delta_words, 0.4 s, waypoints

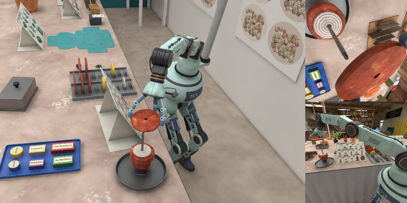R 30 745 968, -16 86 -49, -28 -51 -81, 142, tips 0 -86 144, 65 36 148, -69 39 146. Base. Camera 1060, 3 56 82, 100 -6 0

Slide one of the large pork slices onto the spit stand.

R left 7 down 31 away 20 tipnear 3 close 13t500500500i495500501m505500501
